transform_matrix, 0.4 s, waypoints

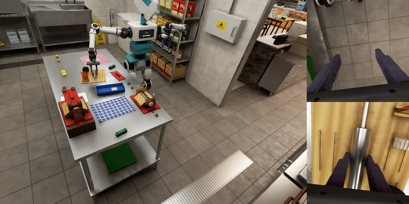R 213 -664 26, 0 -1 -100, -28 -96 1, 37. L 372 125 266, 0 0 -100, -1 100 0, 80. Base. Camera 1847 -1064 1005, -62 47 -63, 53 84 10
right matrix: 0.959 -0.282 -0.001 0.213 -0.282 -0.959 -0.006 -0.664 0.000 0.006 -1.000 0.026; gripper: 0.037
left matrix: -1.000 -0.008 -0.004 0.372 -0.008 1.000 -0.001 0.125 0.004 -0.001 -1.000 0.266; gripper: 0.080
base: 0.000 0.000 0.000

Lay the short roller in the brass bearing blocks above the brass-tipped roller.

right matrix: 0.960 -0.280 -0.004 0.250 -0.280 -0.960 -0.004 -0.640 -0.003 0.005 -1.000 0.081; gripper: 0.000
left matrix: -1.000 0.000 -0.003 0.372 0.000 1.000 -0.003 0.125 0.003 -0.003 -1.000 0.266
